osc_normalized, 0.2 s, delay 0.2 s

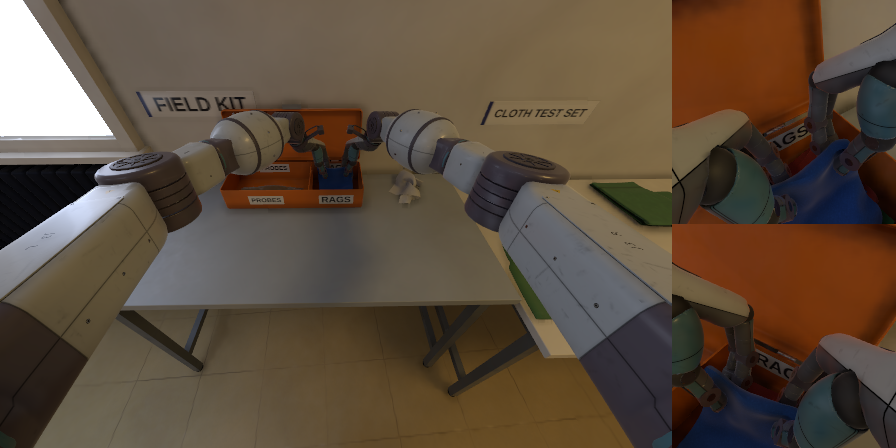R 1013 -39 922, -15 30 -94, 98 18 -10, 0, tips 22 50 152, 30 70 154, 6 71 154. L 1005 44 919, -17 -30 -94, -98 17 12, 0, tips 22 -50 153, 31 -70 154, 5 -70 154. Base. Head 0 45. Camera 196 0 1447, 71 0 -71, 0 -100 0

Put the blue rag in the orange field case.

[0.020, -0.001, -0.021, -0.011, -0.020, 0.001, 1.00, 0.000, 0.000, 0.000, 0.000, 0.000, 0.000, 0.000, 0.000, 0.000, 0.020, -0.003, -0.020, -0.001, -0.015, 0.000, 1.00, 0.000, 0.000, 0.000, 0.000, 0.000, 0.000, 0.000, 0.000, 0.000, 0.000, 0.000, 0.000, 0.000, 0.000]
